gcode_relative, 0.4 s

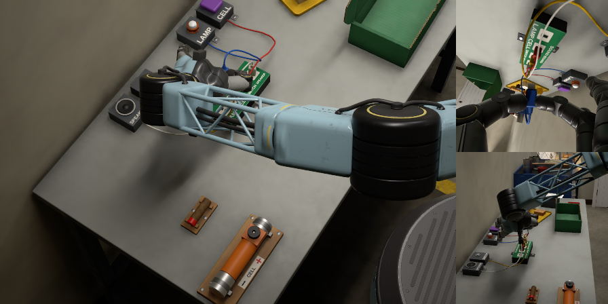R 743 82 157, -7 -74 -66, 98 6 -17, 10, tips 0 -19 157, 30 95 176, 0 14 160, -30 95 176. Camera 338 886 1456, 22 -43 -88, -91 -41 -3

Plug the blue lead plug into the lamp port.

G91 G1 X10.5 Y10.1 Z-46.4 A-9.8 B-7.6 C-8.4 S0.0
